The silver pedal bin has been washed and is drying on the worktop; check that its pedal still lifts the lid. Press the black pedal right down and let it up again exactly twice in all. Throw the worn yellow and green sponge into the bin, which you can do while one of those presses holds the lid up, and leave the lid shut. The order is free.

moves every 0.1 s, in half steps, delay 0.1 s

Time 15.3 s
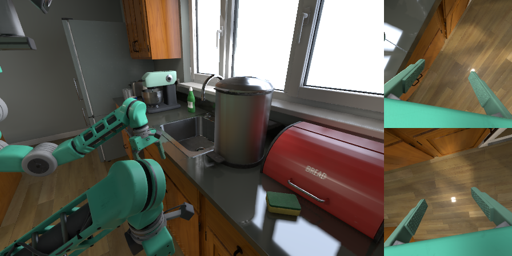C523 R476611316503599515557510419104e392587283 L454611412522597490437506423104e357587392

hold
B501499505
B503496519
B506493538
B509490553
B511488564
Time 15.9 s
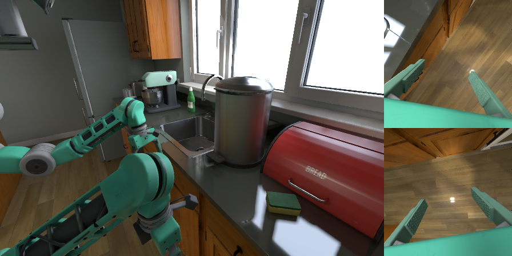C523 R480611326501599515564510424104e399587285 L449611419523597492444506417104e355587390

B512487567
B511488564
B509490553
B506493537
B503497518
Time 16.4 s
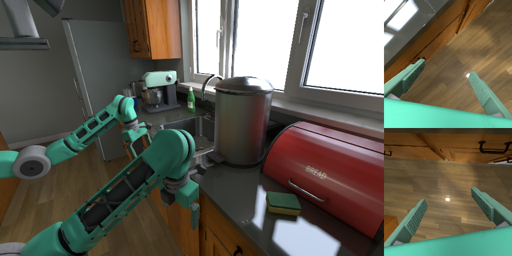C523 R487611349498599515579510439104e415587292 L437611435525597496462506408104e351587387

hold
hold
hold
hold
hold
hold
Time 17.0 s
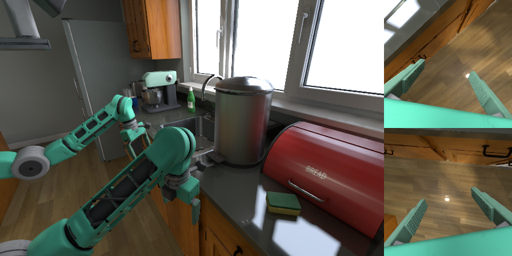C523 R487611350498599515579510439104e416587293 L437611435524597497463506407104e350587387

R525498504500510497488 L526500498499494496460
R551494510501520494500 L555498497500488490460
R583490516502530489500 L588496496501480484460
R598486520502536486500 L605492495502476482500
R607488522504540485500 L614494494500472480460
R611488521504540485500 L618494496499472478460
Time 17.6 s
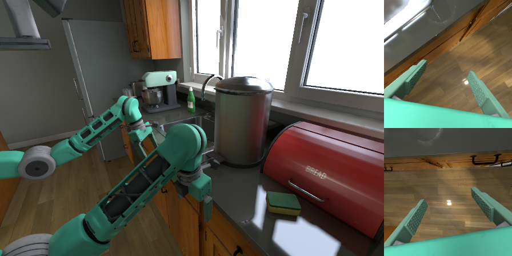C523 R502610353508599515566506425099e427590300 L453611434533594500476509403087e359588389

R611488521504540485500 L615494496499472478460
R610488519504540485500 L617494495499472478460
R610486519504542485500 L615494496501472477460
R610486519503542483500 L615494496502472479460
R610486519503542483500 L615494496502472479460
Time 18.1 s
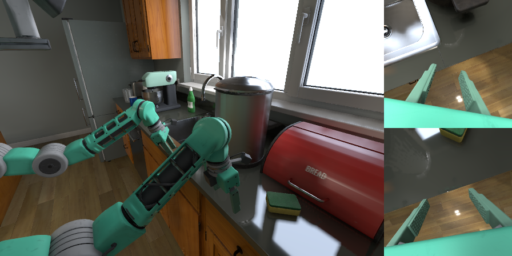C523 R528607358523596512538503407092e443590308 L481609433547588509500510401042e371585389

R607486519504540485500 L615492496501472477462
R609486518504540485500 L615492496501472477500
R608486516503540483500 L614492497501472477500
R608488516503542483500 L613492495500474480500
R602488515504540485500 L606492497500474480500
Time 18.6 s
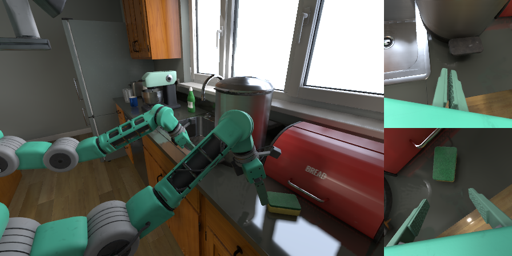C523 R554604362537593504506502400092e457584317 L508608431557579521524508403000e385577388

R587490514503534488500 L590492499502478482500
R566490509502524489500 L569494500501482484500
R534496505 L536498501
R512500503500506497500 L514500499
hold
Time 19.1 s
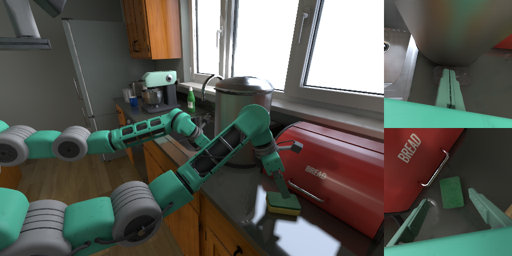C523 R570602364544590497485504401092e465579321 L524607431562573529538505408000e394568387

R500500500
hold
hold
R505520496
R509540496
R514556495
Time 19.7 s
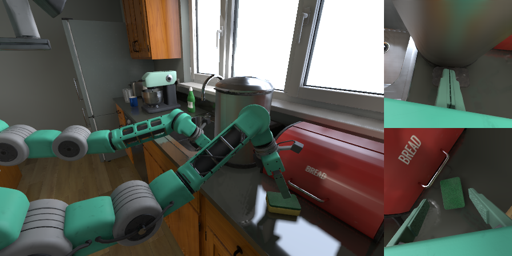C523 R570604364544590497484504401092e465580321 L524607431562573530538505408000e394568387

R515556497
R515554497
R510548497
R509542499
R507538500500498500480
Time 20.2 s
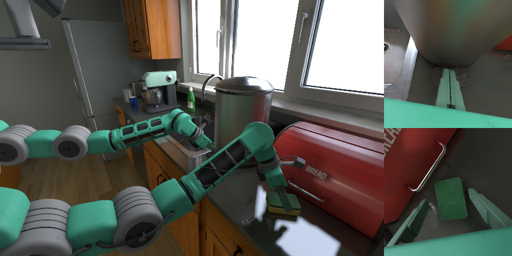C523 R573616363544590497484504401092e465583320 L524607431562573530538505408000e394568387

R506526501
R503514500500500500460
R503506500
R500506500
R500506500
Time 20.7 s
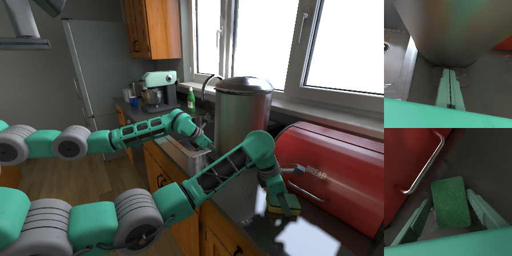C523 R574621363544590497484504401078e465583320 L524607431562573530538505408000e394568387

hold
hold
R500500500500500500490
hold
hold
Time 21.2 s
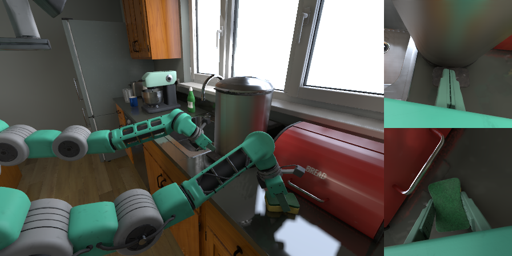C523 R574621363544590497484504401054e465584320 L524607431562573530538505408000e394568387

hold
hold
hold
R497496500
R496474501
